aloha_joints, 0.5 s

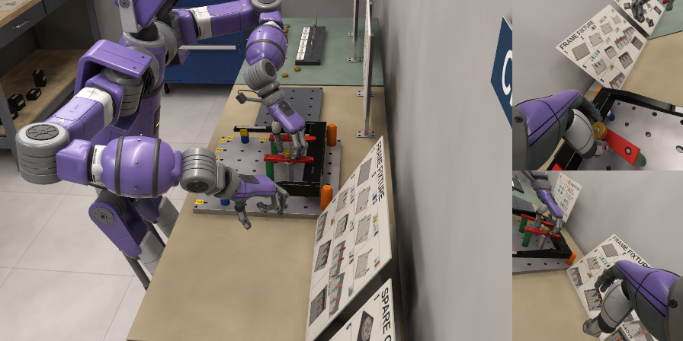R joints 86 102 -78 114 118 -39 -38, 392 -380 164, 14 10 -98, 80 57 17, 62, tips 15 8 124, 23 85 125, 6 85 126, -10 41 66. L joints 113 31 -110 124 48 -59 75, 411 -16 104, -1 0 -100, -83 55 1, 35, tips 15 -21 124, 23 -72 125, 6 -72 126, -10 -40 66. Torso joints 494. Base. Camera 557 -1336 924, -15 82 -55, 99 14 -6
[1.967, 0.541, -1.913, 2.165, 0.830, -1.024, 1.311, 0.37, 0.015, -0.021, 0.124, 0.023, -0.072, 0.125, 0.006, -0.072, 0.126, -0.010, -0.040, 0.066, 1.495, 1.784, -1.357, 1.992, 2.052, -0.674, -0.661, 0.64, 0.015, 0.008, 0.124, 0.023, 0.085, 0.125, 0.006, 0.085, 0.126, -0.010, 0.041, 0.066, 0.494, 0.000, 0.000, 0.000]

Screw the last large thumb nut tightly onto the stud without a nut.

[1.866, 0.202, -1.791, 1.999, 0.988, -1.803, 2.283, 0.37, 0.015, -0.022, 0.124, 0.024, -0.071, 0.125, 0.006, -0.072, 0.126, -0.010, -0.040, 0.066, 1.495, 1.783, -1.358, 1.992, 2.051, -0.673, -0.661, 0.64, 0.015, 0.008, 0.124, 0.023, 0.085, 0.125, 0.006, 0.085, 0.126, -0.010, 0.041, 0.066, 0.494, 0.000, 0.000, 0.000]
